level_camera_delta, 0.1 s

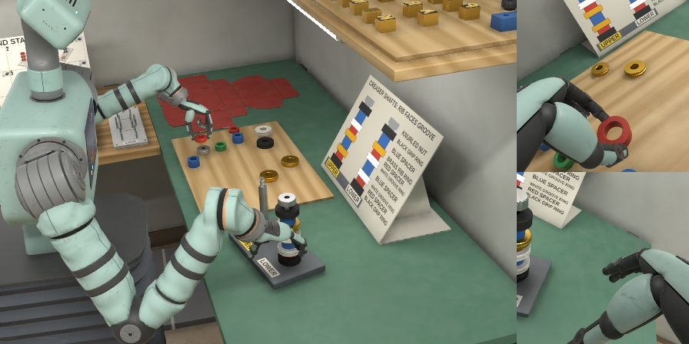R -12 798 1094, -5 94 34, 99 0 14, 81, tips 13 -10 103, 18 89 104, 3 90 105. L -216 854 1758, 5 93 -36, -99 -1 -14, 19, tips 12 -16 104, 13 -57 105, 6 -38 53. Base. Camera 1765, -3 49 87, 100 6 0

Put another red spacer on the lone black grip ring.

R500500500t500500500 L525487453499499499485t501486497i502514496m500500500 B500500500
